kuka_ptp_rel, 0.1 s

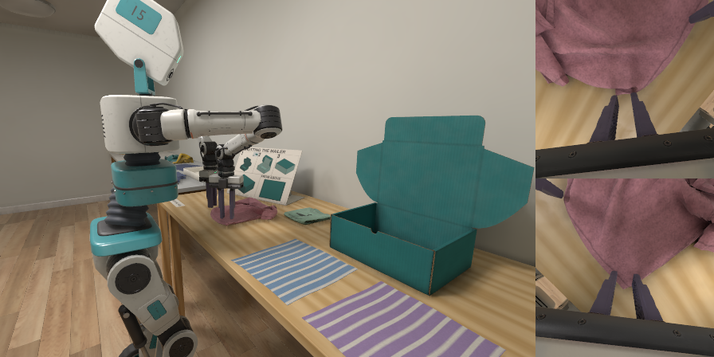R joints 94 22 -114 118 -97 68 51, 328 -60 38, -1 0 -100, 72 -69 -1, 29. L joints 99 33 -121 123 -98 64 40, 337 127 37, 0 0 -100, -76 -64 0, 24. Torso joints 374. Base. Camera -98 -1043 405, 52 83 -20, 84 -54 0

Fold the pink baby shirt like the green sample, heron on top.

R: PTP_REL {A1 -0.27, A2 -0.07, A3 -0.17, A4 -0.19, A5 -0.30, A6 -0.15, A7 0.00}
L: PTP_REL {A1 -0.23, A2 -0.13, A3 -0.22, A4 -0.25, A5 -0.30, A6 -0.22, A7 -0.42}
L: GRIP(21.2)
